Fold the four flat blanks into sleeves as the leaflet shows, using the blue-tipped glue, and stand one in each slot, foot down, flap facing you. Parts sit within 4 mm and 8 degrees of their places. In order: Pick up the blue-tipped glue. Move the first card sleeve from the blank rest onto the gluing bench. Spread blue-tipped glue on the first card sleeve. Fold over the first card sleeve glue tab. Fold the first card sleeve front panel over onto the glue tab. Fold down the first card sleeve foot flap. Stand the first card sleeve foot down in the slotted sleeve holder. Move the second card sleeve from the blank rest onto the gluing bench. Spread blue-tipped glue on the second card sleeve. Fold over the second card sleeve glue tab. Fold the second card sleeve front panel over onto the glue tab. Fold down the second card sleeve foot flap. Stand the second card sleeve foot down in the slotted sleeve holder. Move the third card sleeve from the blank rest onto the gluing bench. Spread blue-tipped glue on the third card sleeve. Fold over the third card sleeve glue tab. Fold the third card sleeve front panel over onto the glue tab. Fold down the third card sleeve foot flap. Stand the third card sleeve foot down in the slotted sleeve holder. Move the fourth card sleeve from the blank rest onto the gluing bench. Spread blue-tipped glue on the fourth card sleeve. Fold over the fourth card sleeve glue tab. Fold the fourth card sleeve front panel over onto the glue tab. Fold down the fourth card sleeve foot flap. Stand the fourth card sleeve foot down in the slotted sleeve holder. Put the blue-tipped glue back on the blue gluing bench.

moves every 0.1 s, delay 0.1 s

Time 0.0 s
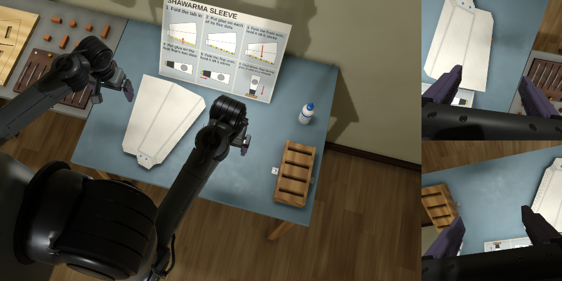C569 R505759349500600500404500527094e461709270 L424769395500600500404500527094e363705328

hold
B501498500
B503492499
B507484498
B510477497
B513469497
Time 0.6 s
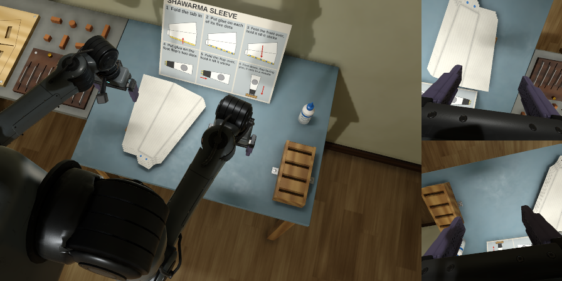C569 R512759349500600500404500527094e467709271 L431769396500600500404500528094e370705329

B516462496
B518456495
B521451495
B523447494
B524443494
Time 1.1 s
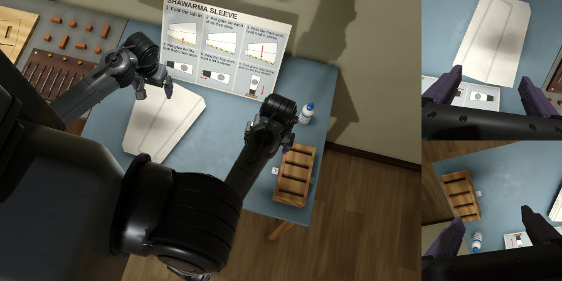C569 R541759351500600500404500529094e494709273 L460769398500600500404500529094e398705333

B525440493
B526437493
B527436493
B527437493
B527438493
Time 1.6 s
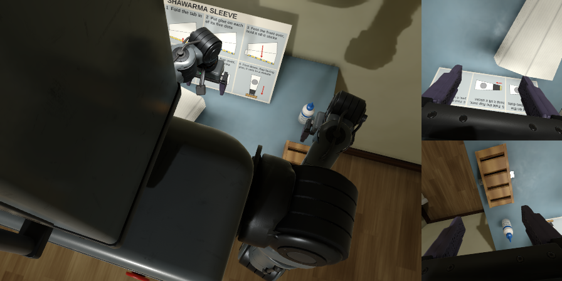C569 R580758351500600500405500532094e531709275 L501769401500600500405500532094e437705337

B526439493
B524441494
B523445494
B521450495
B519455495
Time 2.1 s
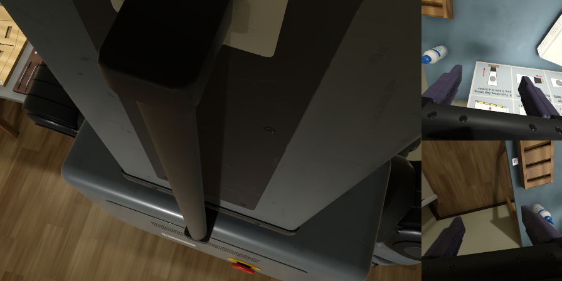C569 R616758351500600500406500534094e565709276 L538768403500600500406500534094e472705340

B517461496
B514467496
B511474497
B508482498
B504490499
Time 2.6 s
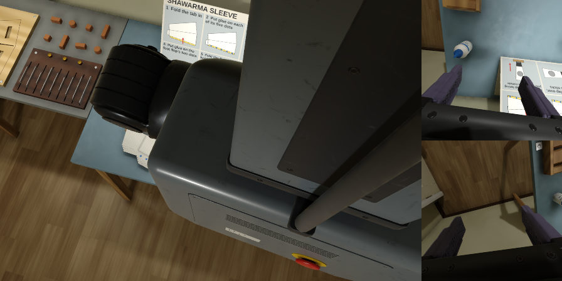C569 R635758351500600500406500535094e583709276 L557768403500600500406500535094e491705342

hold
hold
hold
hold
hold
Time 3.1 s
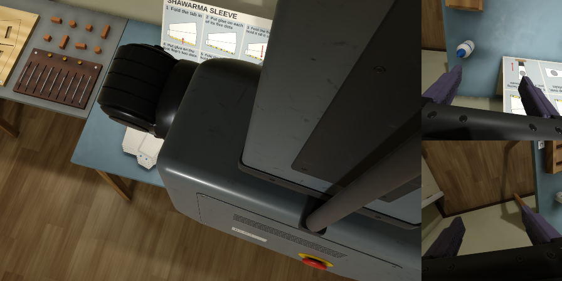C569 R635759351500600500406500535094e584709276 L558769403500600500406500535094e492705342

hold
R501500520510491491500 L490512476500498497460
R502498540521482483500 L479523453501495495460
R497495543524478480500 L469528442502494495460
R494487547524477478500 L468524447504493495500
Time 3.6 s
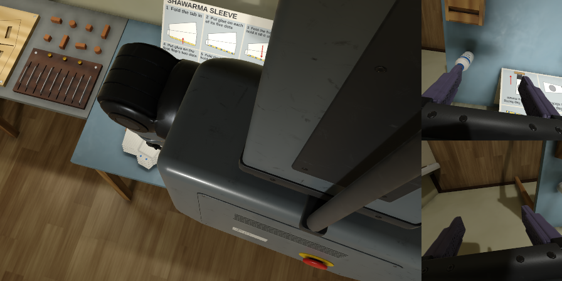C569 R635758364517595526402514516094e588709268 L550776387506600502405505530094e479709327

R488480549523477478500e553489469 L465520451506493496500
R481476547523476478500e552487481 L460517452508493497460
R474472544522477477500e542489492 L453512457510493499473
R470469540521478476500e528493501 L450506462512493499500
R467467535520479477500e515497505 L449498470514493499500
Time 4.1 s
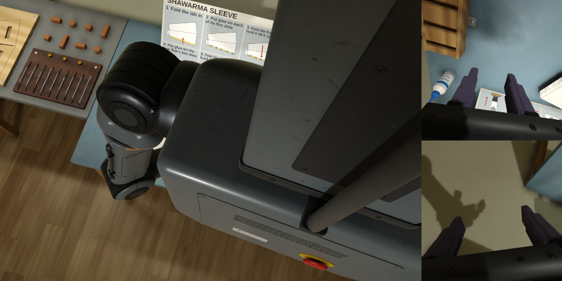C569 R625744389531564571417554489094e612703260 L527784362509597520402506517046e443704316

R465468530519480478500 L449492476516493500500e452479523
R460465527520481476500 L451480489521494497500e465481504
R455463524520481475500 L453464504527495494500e468480488
R448463519520481474500 L465451519529497490500e470479493
R446464515521481473500 L487442534528500485500e473479507
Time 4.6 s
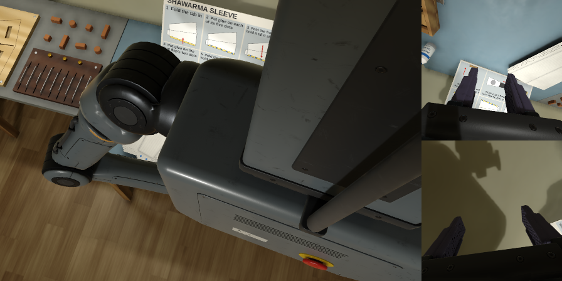C569 R601725402519520596455589491094e614704265 L502768359515579559401511511046e420692319

R445466510522482473500 L507440541524503481500e476480518
R444470503522482473500 L520441541519507478500e479480526
R444476496521483473500 L529443539513510476500e481478533
R447481492521483473500 L535445537508513474500e482475539
R451488488522483472500 L537446536502516474500e482468545
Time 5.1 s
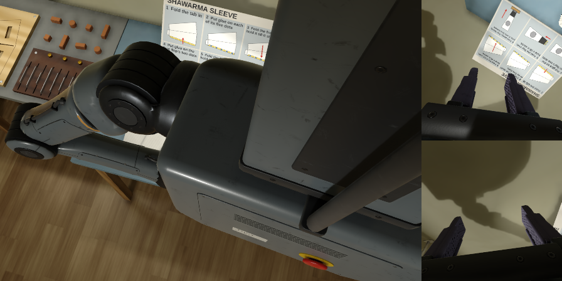C569 R571709403485478596504597523094e618703273 L512737379551545574416545530046e408679335

R457495484522484472500 L537448534496520474500
R466503482521485473500 L530453534487522477500
R475510481520485473500 L519462534479522483500
R488517482520485472500 L502472537473518491500
R502523482519485470500 L482482543467512500500
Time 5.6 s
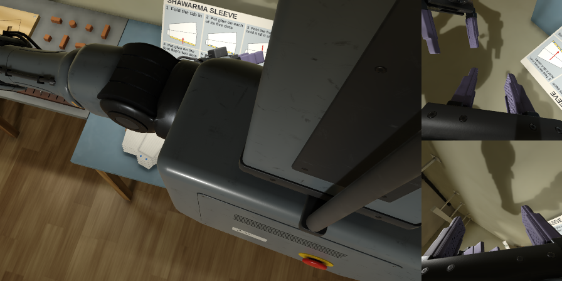C569 R554712393443462573537567564094e630698284 L524714398585536538451580534046e400652358

R519528485519486469500 L465488548466503506500
R536531490518487469500 L456492549469496510500
R551529495516489470500 L465495536478495509500
R562523501513492472500 L484497518490497505500
R567516504510494475500
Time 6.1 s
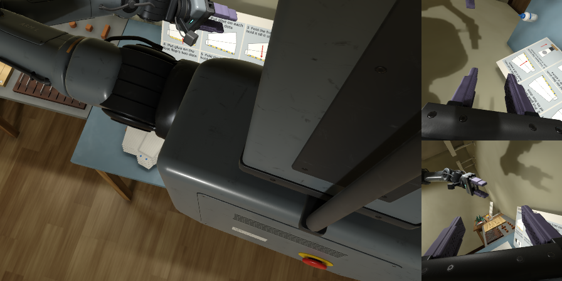C569 R575727388414484548545518587094e650680296 L507711417579558518442581494046e398637362

R567510506508495478500
R549504506506497485500
R521501503
R502502500500500499500
hold
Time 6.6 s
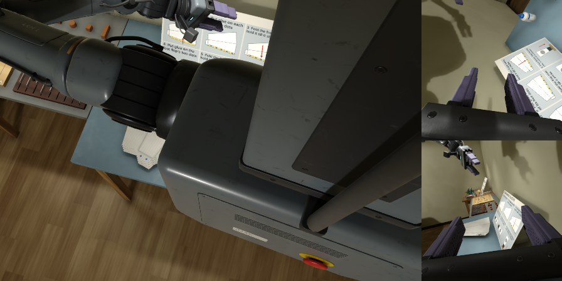C569 R595729390410500543543500590094e657670299 L507711417579559518441581494046e398637362

hold
hold
hold
R499500500
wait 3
R500501500 L500501500
R500504500e500503500 L500504500e500503500
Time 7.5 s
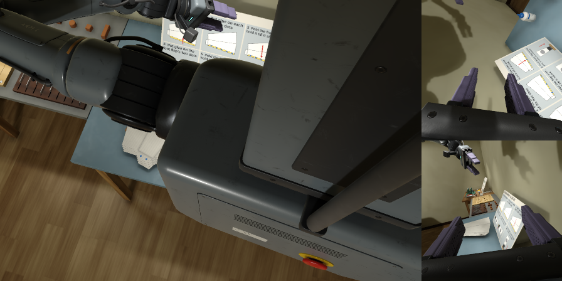C569 R595730390410500543543500590094e657670299 L507711417579559518441581494046e398637362

R500508500e500508500 L500509500e500508500
R500513500e501513500 L500512500e500513500
R500517500e501517500 L500516500e500516500
R500520500e500520500 L500520500e500520500
R500523500e499522500 L500523500e500522500
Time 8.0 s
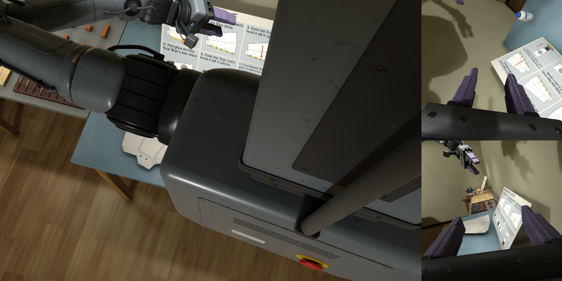C569 R595738390410500543543500590094e656678299 L507719417579559518441581494046e398645362

R500527500e497524501 L500527500e501525500
R500524500e498522501 L500524500e501523500
R500520500e500519500 L500521499e500520500
R500519500e501519500 L500519500e500519500
R500520500e501520500 L500520500e500520500
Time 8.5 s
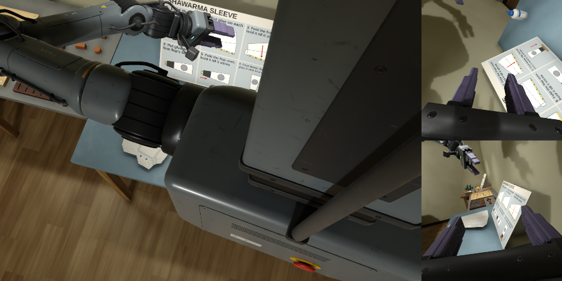C569 R595751390410500543543500590094e656690300 L507732417579559518441581494046e398657362

R500520500e500521499 L500520500e500521500
R500519500e500520499 L500520500e500520500
R500519500e501519500 L500519500e500519500
R500520500e501520500 L500519500e500520500
R500521500e500521500 L500522500e500521500
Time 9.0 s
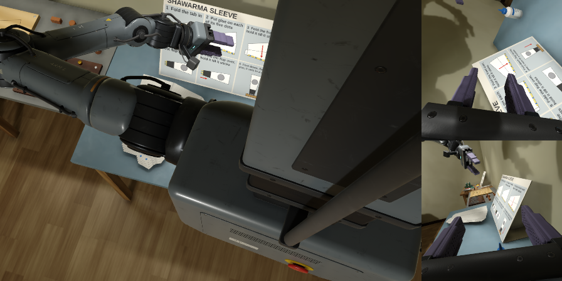C569 R595762390410500543543500590094e656701300 L507743417579558518441581495046e398669362

R500521500e500521500 L500521500e500521500
R500521500e500521500 L500521500e500521500
R500522500e500521500 L500522500e500521500
R500522500e500522500 L500522500e500522500
R500522500e500522500 L500521500e500522500
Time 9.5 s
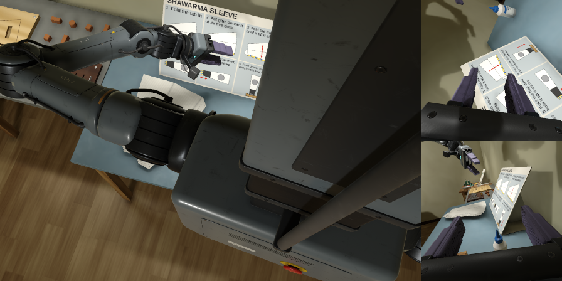C569 R595773390410500543543500590094e656711300 L507754417579559518441581494046e398678362

R500521500e500521500 L500521500e500521500
R500520500e500520500 L500521500e500520500
R500520500e500520500 L500520500e500520500
R500521500e500521500 L500520500e500521500
R500521500e500521500 L500521500e500521500
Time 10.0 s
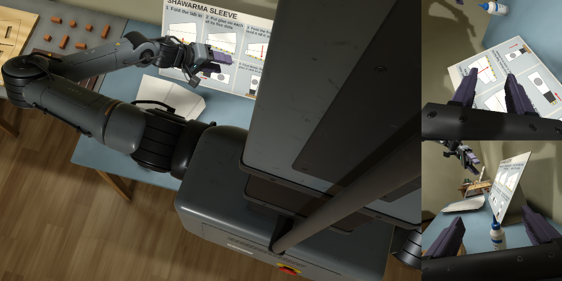C569 R595785390410500543543500590094e656725300 L507766417579559518441581494046e398692362

R500520500e500520499 L500520500e500520500
R500519500e500519500 L500519500e500519500
R500519500e501519500 L500519499e500519500
R500518500e501519499 L500519500e500520500
R500517500e502518499 L500517500e500519500
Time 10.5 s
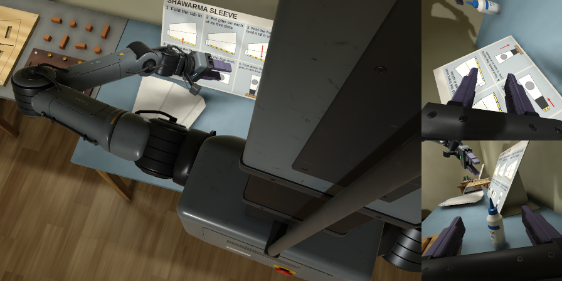C569 R595796390410500543543500590094e656736300 L507777417579559518441581494046e398703362

R500514500e503516498 L500514500e499516499
R500509500e502511498 L500509500e499511500
R500505500 L500505500
hold
hold
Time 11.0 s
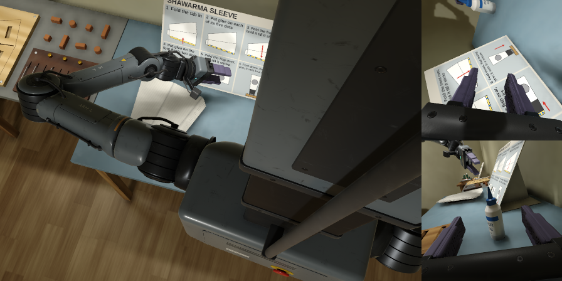C569 R595800390410500543543500590094e657741299 L507781417579559518441581494046e398708362

hold
hold
R488510506 L500500500
R475518512
R470518513
R474513512
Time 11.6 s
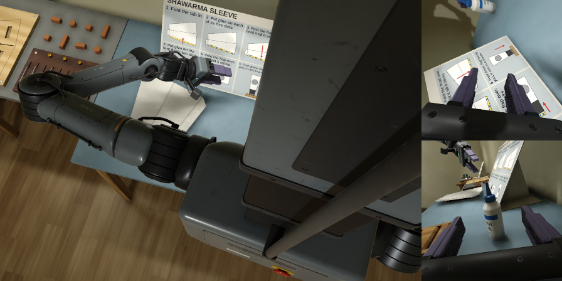C569 R590804392410500543543500590094e653744303 L507782417579558518441581494046e398708362

R478508511
R478504511
R478502510
R480500509
R489500505
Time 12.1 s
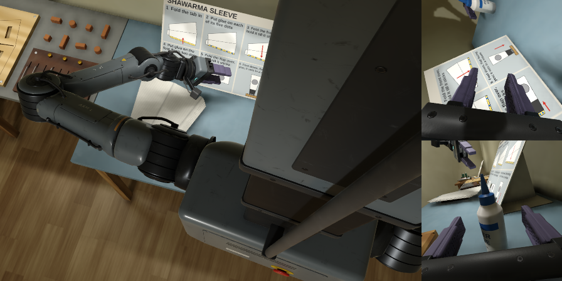C569 R575808399410500543543500590094e645750310 L507781417579559518441581494046e398708362

R497500502
hold
hold
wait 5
R501500500500500500460
R501500500500500500460
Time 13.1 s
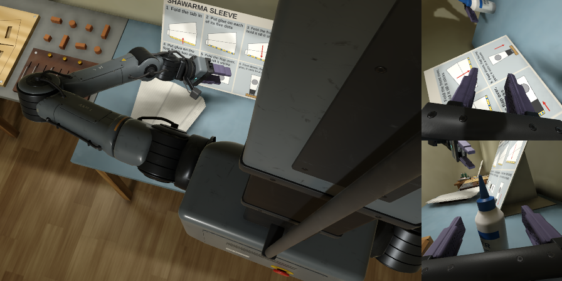C569 R573808400410500543543500590094e645750311 L507782417579559518441581494046e398708362

R500500500500500500460
hold
R499500500500500500460
R500500500500500500460
R500500500500500500460
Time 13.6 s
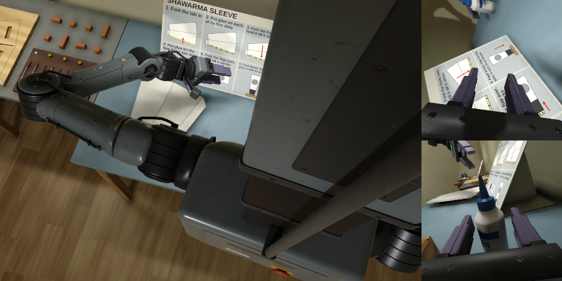C569 R573808400410500543543500590047e645750311 L507782417579559518441581494046e398708362

R500500500500500500460
hold
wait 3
R500485500
R499470500500501500500
R496469501498506502500
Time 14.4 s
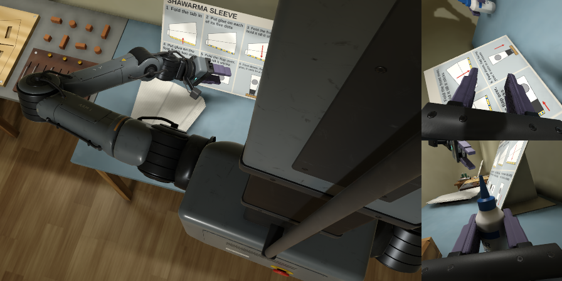C569 R573806400410500543543500590039e646749310 L507782417579559518441581494046e398708362

R493476501496512505500
R493480500493520510500
R499482500491526514500
R510484498489527516500
R519486497488527518500
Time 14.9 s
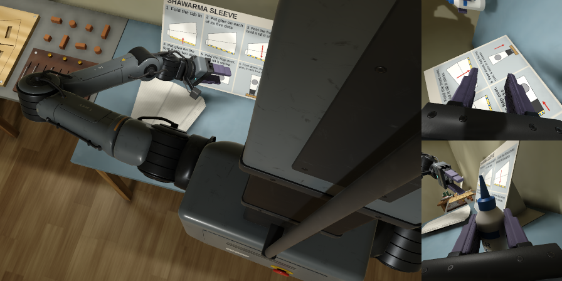C569 R571792400430494571569520570039e650751292 L507782417579559518441581494046e398708362

R527489495488526519500
R532492492488526519500
R538495488488525519500
R542499485488525520500
R545502481488525520500
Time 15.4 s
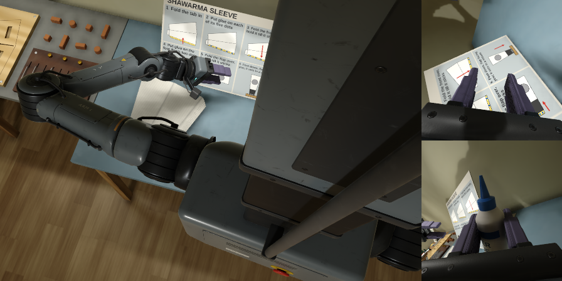C569 R586787397469496595579555528039e649754277 L507782417579559518441581494046e398708362

R547505478488524520500
R550507474489524520500
R552508471489525520500
R551510469489524518500e506488481
R550511467490523517500e509485485
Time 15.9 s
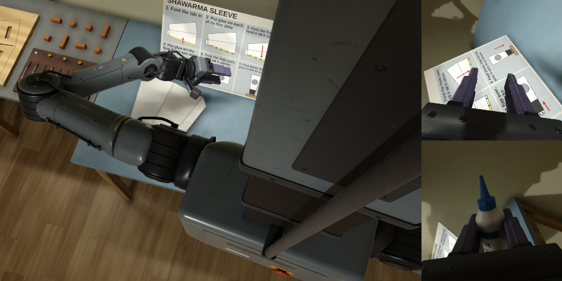C569 R616790382517518597549584476039e650750260 L507782417579559518441581494046e398708362

R550509466490523516500
R549508465490523514500
R549506466491522512500
R550503467491521510500
R552498469490520507500
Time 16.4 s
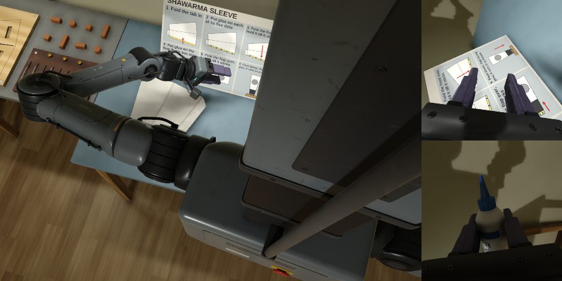C569 R640794365544541580513585449039e655741254 L507782417579559518441581494046e398708362

R550494474491518505500
R531495485494511502500
R510498495
hold
hold
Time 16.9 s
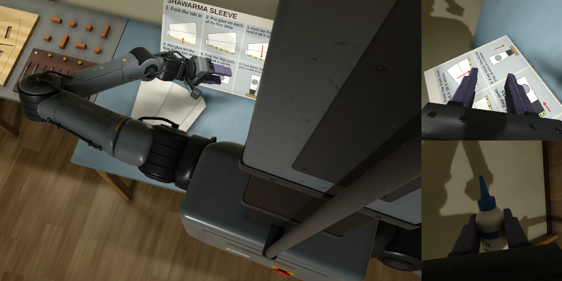C569 R659793353558554561492578438039e662726253 L507782417579559518441581494046e398708362

R501500501
hold
B499502499
B496506496
B492513492
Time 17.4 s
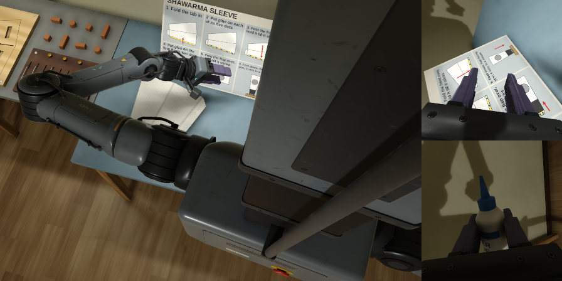C569 R659793353558554561492578438039e660727252 L507782417579558518441581495046e397708363

B488519488
B484526484
B480532481
B477537477
B474542474
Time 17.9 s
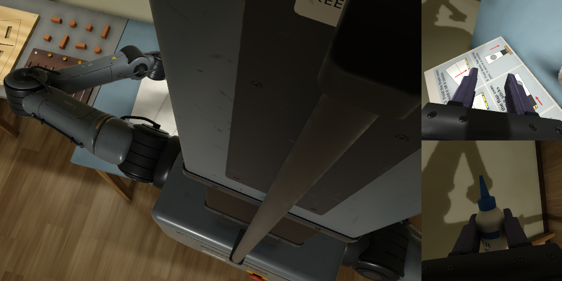C569 R647793343561554558489578439039e640726240 L499782415580559513441581498046e384708368

B471547471
B469551469
B467554467
B466556465
B465558464
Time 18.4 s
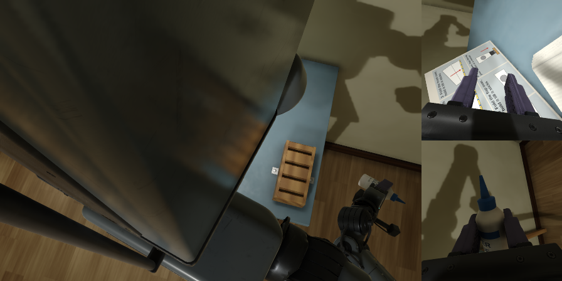C569 R623793325567554551482578441039e609726225 L483782412581559504441581504046e366708376

B464560464
B464560464
B465559464
B465558464
B466557465
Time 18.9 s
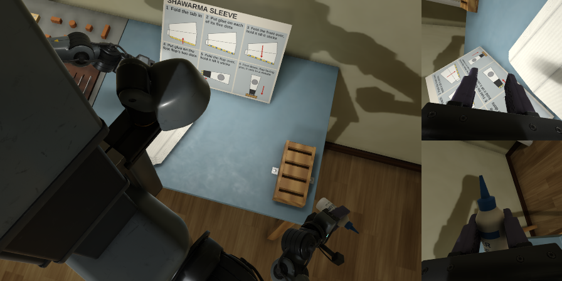C569 R585793304574554540473578444039e551726206 L460782412581559492443581513046e337708396

B468554467
B469550469
B472546471
B474542474
B477537477
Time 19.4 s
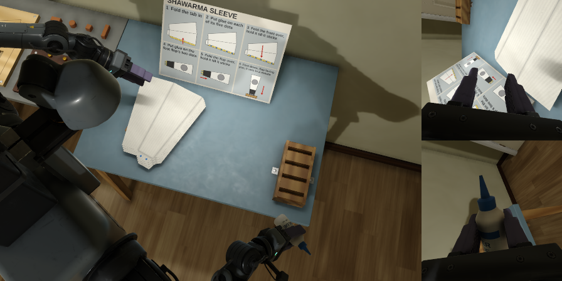C569 R556793293578554531467578447039e516727200 L444782414579559483444581519046e322708410

B481531481
B485525485
B488519488
B492512492
B496506496
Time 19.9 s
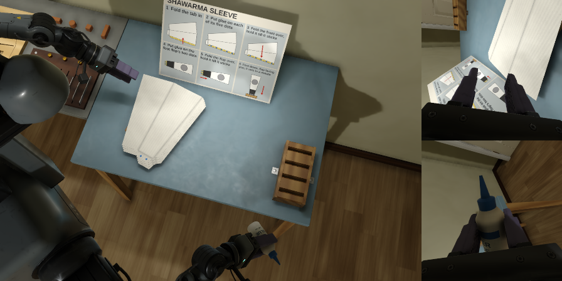C569 R536793287580554526463578450039e489727197 L433782416578559477446581523046e311708421

R502499499
hold
hold
hold
hold
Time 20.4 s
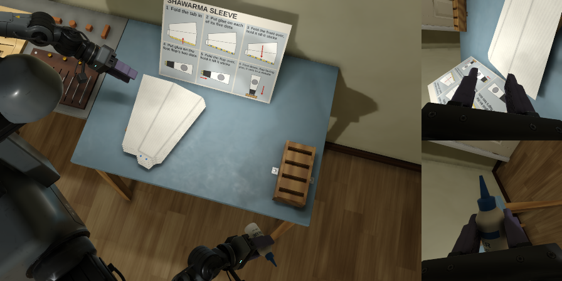C569 R536793287580554525463578450039e489726197 L433782416578559477446581524046e311708421

hold
L505511514
L510523529
L513526533
L513526533
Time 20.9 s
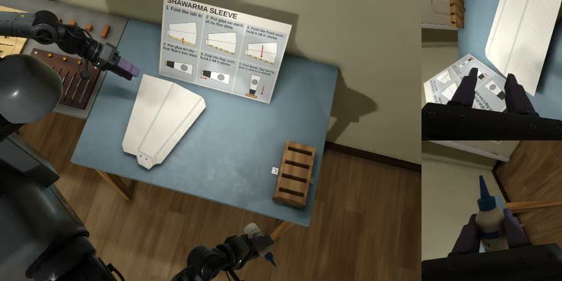C569 R535793287580554525463578450039e489727197 L436788424578558477446581524046e316717422

L512528534
L512529535
L510530530
L508528523
L504518512
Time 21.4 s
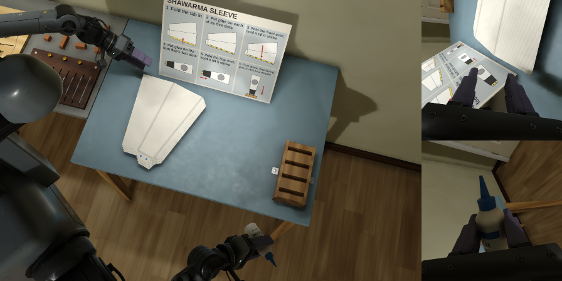C569 R536793287580554525463578450039e489727197 L442804442578558477446581524046e329730423

L501506504
hold
hold
L500509499500501500500
L499519498
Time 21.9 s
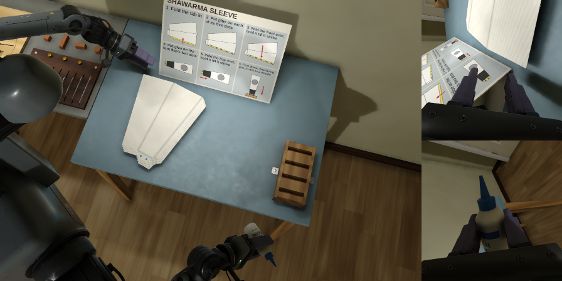C569 R535793287580554525463578450039e489726197 L443807444578558477446581524046e330731423

L499522497
L499519498
L499513497
L498507495
L498503495
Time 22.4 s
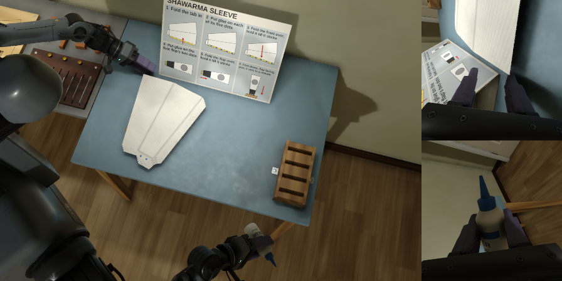C569 R536793287580554525463578450039e489727197 L442816442578558476447581524046e333736422

L499499496
L500493498500500498500
L500489500498500495500
L499488501496500491500
L499487500496500488500
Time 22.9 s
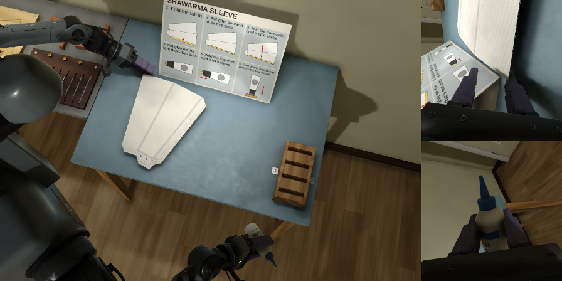C569 R536793287580554525463578450039e489726197 L442814441581554475451584522046e330736421

L499487500495501485500
L498487500494501483500e497508494
L498487500494501482500e499510493
L498488500495500484500
L499493500497500490500
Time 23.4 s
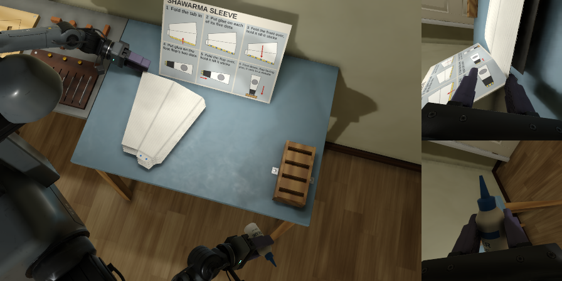C569 R535793287580554525463578450039e489726197 L441807441591528470475596515046e329739418

hold
hold
hold
L500500500500500500460
L500500500500500500460
L501500500500500500460
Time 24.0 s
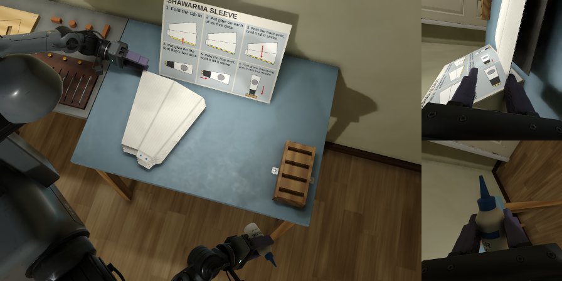C569 R535793287580554525463578450039e489726197 L440805441593519469484598512046e329742417

hold
L500500500
L500500500500500500468
hold
L500500500
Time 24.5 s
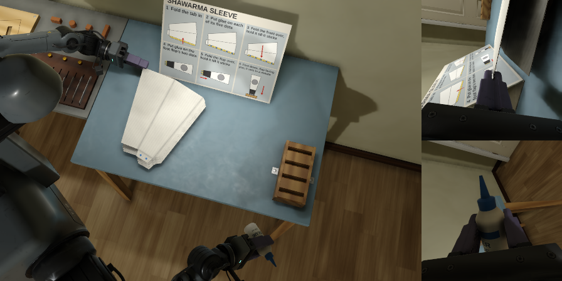C569 R535793287580554525463578450039e489726197 L441805441593519469484598512002e329742417

hold
hold
hold
hold
hold
L505496490498498498500
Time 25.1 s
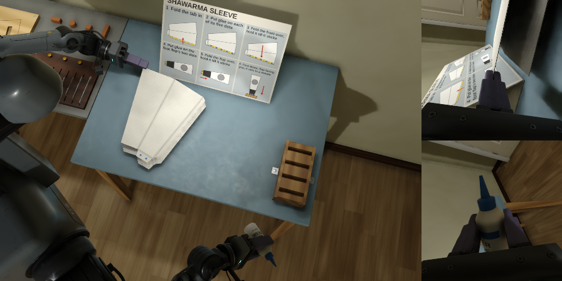C569 R535793287580554525463578450039e489726197 L441805441593519469484598512000e329742417

L511492479497497496500
L517495468498496497500
L522498462499494499500
L523499460500494500500
L523499460500494500500e498512489
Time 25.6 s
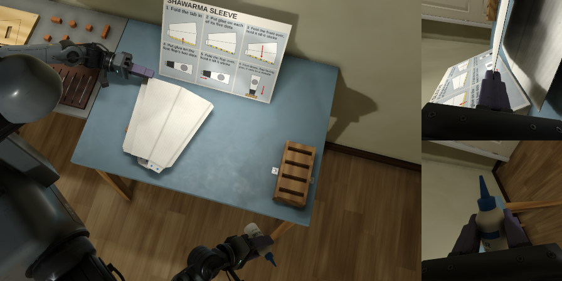C569 R536793287580554525463578450039e489726197 L449803426596515476487599508000e325747410

L523500461500494500500
L523500460500494500500
L523500460500495500500
L522500460500495500500
L522500461500494500500
